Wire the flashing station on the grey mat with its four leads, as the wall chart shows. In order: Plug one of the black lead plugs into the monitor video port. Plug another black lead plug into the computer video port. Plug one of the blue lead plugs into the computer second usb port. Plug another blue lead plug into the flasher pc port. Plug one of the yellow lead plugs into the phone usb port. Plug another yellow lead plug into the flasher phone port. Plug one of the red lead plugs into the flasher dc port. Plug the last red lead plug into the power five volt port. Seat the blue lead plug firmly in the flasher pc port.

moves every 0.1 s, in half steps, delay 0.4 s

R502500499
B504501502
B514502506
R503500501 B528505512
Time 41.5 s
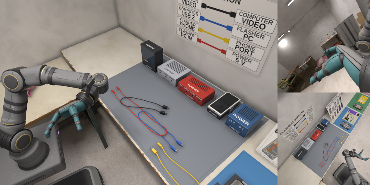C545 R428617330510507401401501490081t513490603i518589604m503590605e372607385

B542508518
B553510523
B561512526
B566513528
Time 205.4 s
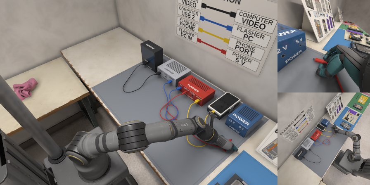C545 R578704356545582535562499421011t515523590i514557591m505537562e480626326

Rt499504498i501494498m500500497
hold
Rt499502500i500497500m500500497
Ri500500501
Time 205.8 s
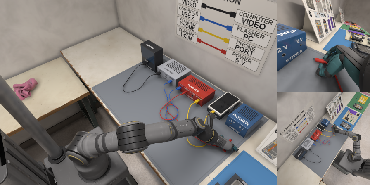C545 R578704356545582536563499422011t515523590i514557591m505537562e480626326

Rt499500501m500500497
Rm500500499
Rm500500501
hold
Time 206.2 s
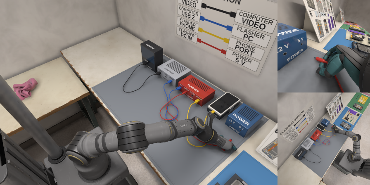C545 R577704357545582536563500422006t515526589i515551590m505537558e480626326

Rm500500502
Rm500500502
Rm500500502
Rm500500502
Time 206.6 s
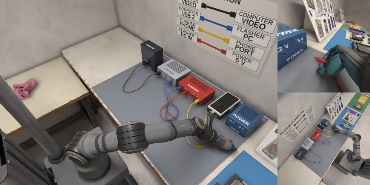C545 R577704357545582536563500422006t516526589i515551590m505537557e480626326

hold
Rt499502500i500498500
Rt499505499i500496499m500500498
Rt500507498i501494498
R502504499t500508498m500500497
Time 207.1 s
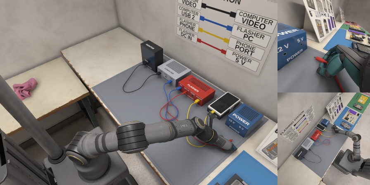C545 R577704357545582536563500422006t516526589i515551590m505537560e480626326

Ri501496498m500500497
Ri501496499
Rt499506498m500500497
Ri500496499
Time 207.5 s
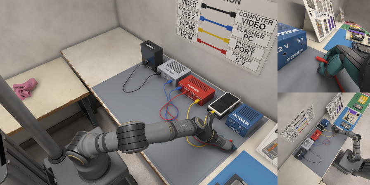C545 R577704357545582536563500422003t516527589i515549590m505537559e480626326

Rt500507498i500495499m500500498
Ri500495498m500500498
Ri501495498
Rt499503499i500499499m501500500
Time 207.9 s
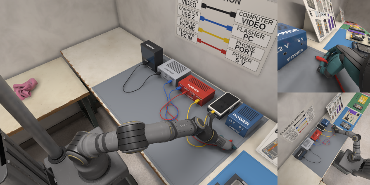C545 R577704357545582536563500422000t516530589i516547590m505537556e480626326

Rt499495502i499506502m500499503
Rt498490502i498511502m500500505
Rt498489502i498511502m500500504
Rt498489502i498510502m500500503
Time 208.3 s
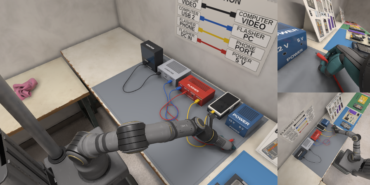C545 R577705357545582536563500422000t516534588i516544589m505537554e480626326

Rt499491502i499508502m500500502
Rt499493502i499507502m500500504
Rt498493502i499505502
R501502502t499498501i500500501
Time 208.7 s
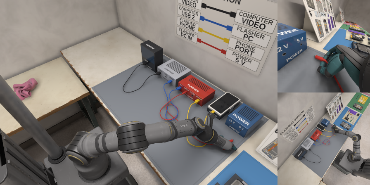C545 R577704357545582536563500422003t515528589i515551590m505536558e480626326

R501500504t500504499i501494498m500500499
R501498504500504500500t500510497i502490496m500500497
R502494506500510500500t500512496i502488495
R501492504500512500500t499498501i499504502m500500502
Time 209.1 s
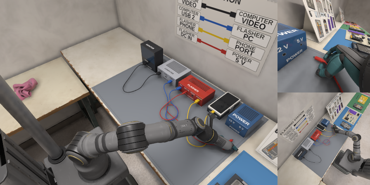C545 R577704356545582536563499422012t515522590i514557591m505536562e480626326

R499494503500510500500t499493503i498508504m500500502
hold
Rm500500501
Rt500499500
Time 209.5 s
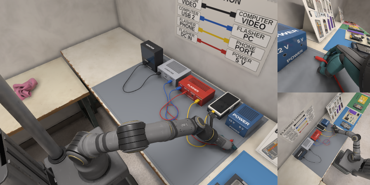C545 R578704357545582535561500421000t515530587i516547588m506536560e480626326

hold
hold
R505498502500498500500
R508498506
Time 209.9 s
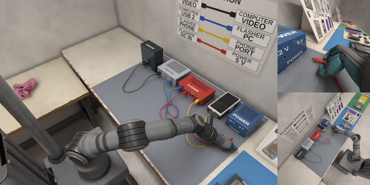C545 R577703357547582533558500419011t514523591i514556592m506536562e480626327

R512502509
R510504509
R506508506
R503506503e504510494
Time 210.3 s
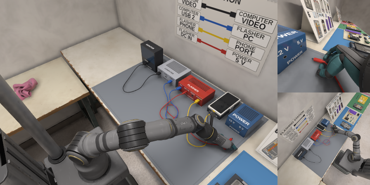C545 R578703357547582533559499419011t514523590i514556592m506536562e480626327

R500504500e504506492
Re502504493
R500498500
R500494500
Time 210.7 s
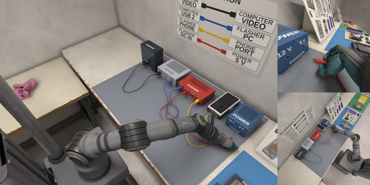C545 R579704358546582533559500419011t514523590i514556592m506536562e481627328

hold
R500494500
hold
hold
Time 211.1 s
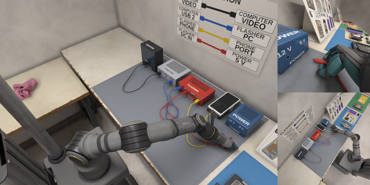C545 R579704358546582533559499419011t514523590i514556592m506536562e482628327

hold
hold
R501498502500492500500t501505500i501495500
R499498504500484500500
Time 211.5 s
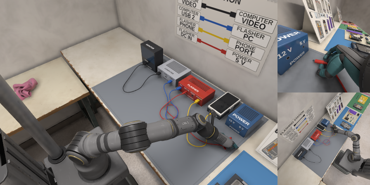C545 R579703358546582533559499419011t514523590i514556592m506536562e481627327

Rt500504500i500495500
Rt499497500i500495500
Ri500495500
R501500502500498500500t500497500i501494500
Ri501494499
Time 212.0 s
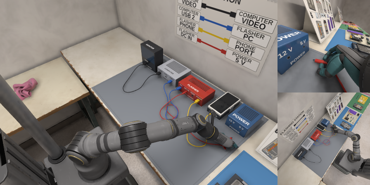C545 R579703359545582535561500421006t515526590i515553592m506536562e481627327

Ri501495499
hold
Rt500503499i500498499m500500499
Rt501507498i501496497m500500498
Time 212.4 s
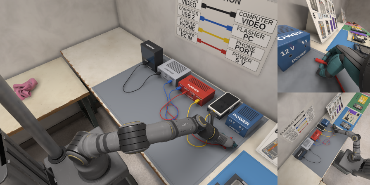C545 R579703359544582537565500424006t514523590i515547592m506536562e481627326

Rt500508497i501494496m500500497
Rm500500497
Rt501507497i502491495m500500497
Ri502491495m500500497
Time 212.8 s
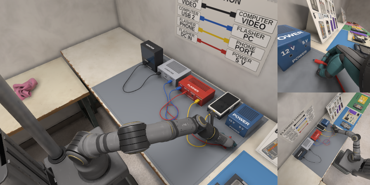C545 R579703359544582537565500424004t514523591i516544592m506536562e481627326

hold
R500498500t501507497m500500497
R502492499502502499500
R502486499502504499500
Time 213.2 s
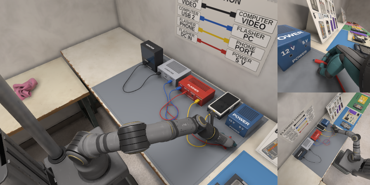C545 R579703359544582537565500424001t514526590i516544592m506536559e481627326

R504476501503510497500i502490494m500500498
R506470500503512497500
R512468504504516494500
R517472505504518494500i502491494m500501499
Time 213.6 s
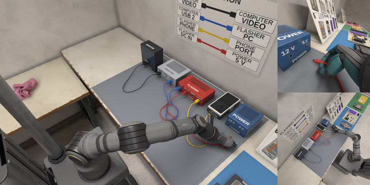C545 R579703359544582537565500424001t515526590i516544592m506536555e481627326

R522478509504520494500
R526486512504520494500
R526492512503516497500
R521496512
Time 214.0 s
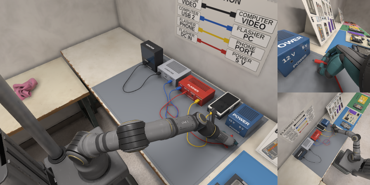C545 R580699359547581536561500420001t515526590i516544592m506537554e480626327

R513498508501506497500
hold
hold
hold
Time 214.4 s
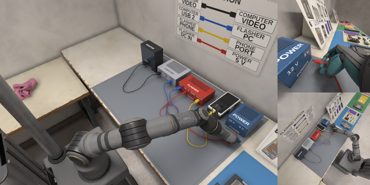C545 R583696360552579533553500415002t515526590i516544592m506537553e482627330

hold
hold
hold
R504498505502502499500
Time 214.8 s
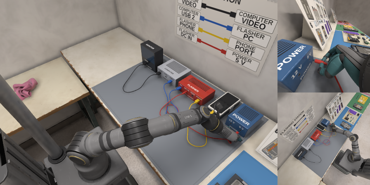C545 R585696361554578531550500414002t515526590i516544592m506537553e483629332

R505496509503504497500
R508496510
R507498508
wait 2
R502502499i502490493
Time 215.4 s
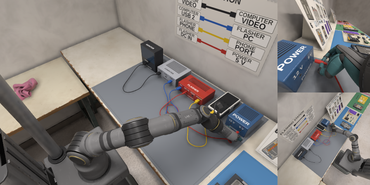C545 R586696362555577531549500413002t515526590i516544592m506537553e483629332

R504502499t500508496
hold
hold
R503500501
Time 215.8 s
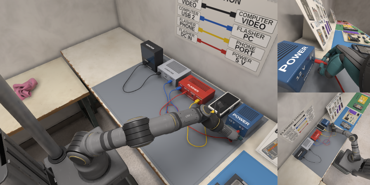C545 R587696363556577531549500413002t515526590i516544592m506537553e484630333

hold
R503498503
R504498505
hold
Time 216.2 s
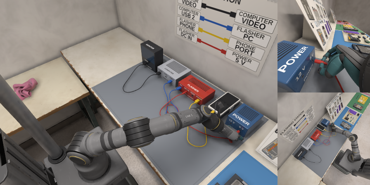C545 R587696363556577531549500413002t514526590i516544592m506537553e484630333

hold
hold
hold
hold
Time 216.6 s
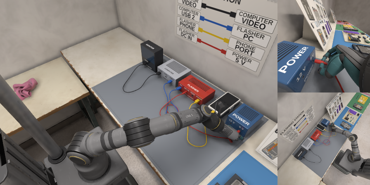C545 R587696363556577531549500413002t514526590i516544592m506537553e484631333

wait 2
R501500504500496500500t502512494i502486489
R503500503500492500500t503517491i504483486
R504500505500488500500i504482485
R506500506500488500500t503518491i504481485
R507500508500490500500
R510500509
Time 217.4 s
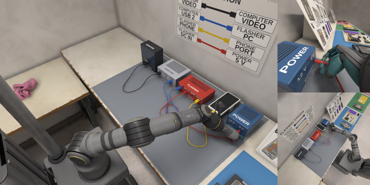C545 R588696363556577532549500413002t514526590i516544592m506537553e485631333

hold
R508500512
R509500514
R509500514
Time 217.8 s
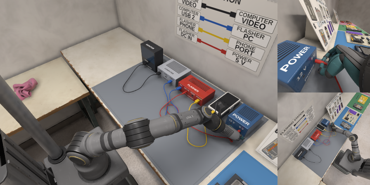C545 R588696363554577534553500415002t514526591i516544592m506537553e484631332

R512500515
R512502515
R510502516
hold
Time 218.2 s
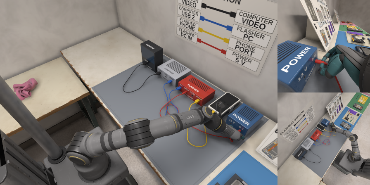C545 R589696364554577535554500416001t513527590i516544592m506537553e485631332

hold
hold
Rt505518490i505482485
hold
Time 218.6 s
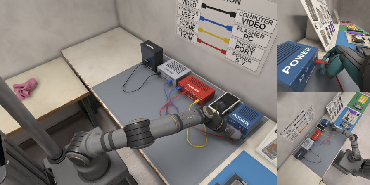C545 R589696364554577535554500416001t512527590i516544593m506537553e485632333

hold
R505502513
hold
R503504514
hold
R504504516
R504504518
hold
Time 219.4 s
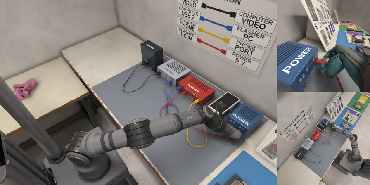C545 R589696364554576535554500416001t512527590i516545593m506537553e485632333

R507504519
hold
R509502518
hold
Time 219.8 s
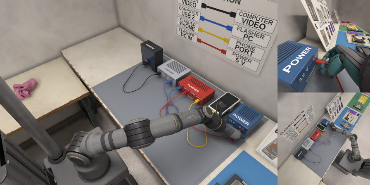C545 R589696364554576535554500416001t512527590i516545593m506537553e485632333

hold
hold
hold
hold
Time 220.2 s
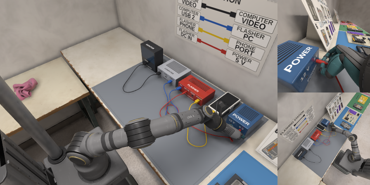C545 R590696365554576535554500416001t513528590i516545593m506537553e485632334

R501500508
R497500503
R495500498
R494500494
R494500494
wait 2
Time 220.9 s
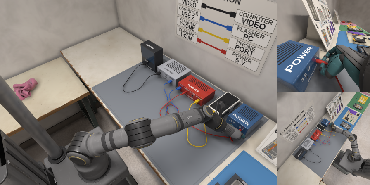C545 R590696365554576535554500416001t513528590i516545593m506537553e485632334

hold
hold
hold
hold
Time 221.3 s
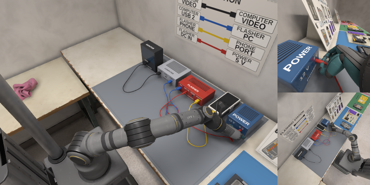C545 R589696364554576535554500416001t514527590i516545593m506537553e485631333

Rt500509495i502489493
Rt500501500i500499500
Rt500499500i500501500
Rt500498500i499501500
Rt500498499i500502499
Rt500497499i500502499
Rt500492501i499511499m500499503
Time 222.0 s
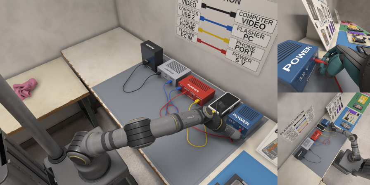C545 R589696364554577535554500416001t514527590i516545593m506537553e485631333

Rt500495500i499509499m500500505
Rt500499500m500500505
Rt500503500m500500505
Rm499500504
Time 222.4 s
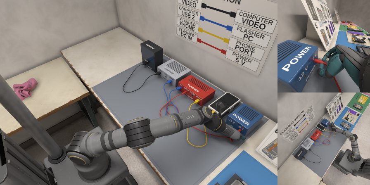C545 R589696364554577535554500416006t514524590i515547593m506537553e485631333

Rt500502500m499500504
R490488495m500500502e494490489
R474466486t500501500e477468478
R448434478e455436469
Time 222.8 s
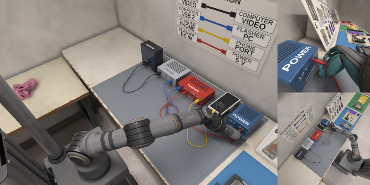C545 R589696364554577535554500416013t514521590i514556592m506537559e485631333

R423404474e427408469
R411398483e415402475
R416412496498500501500
R436438504
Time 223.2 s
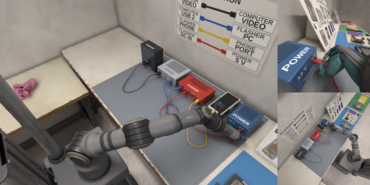C545 R587694363554576535554500416011t514522590i514556592m505537562e484630331

R462466507
R482484504
hold
R498498501
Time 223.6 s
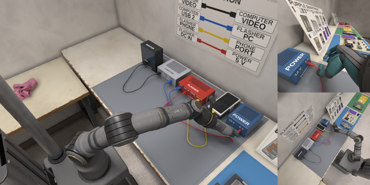C545 R575680360555576535554500416011t514523591i514556592m505537562e473617327

hold
hold
Rt500500501i500501502
Rt500495506i498507508
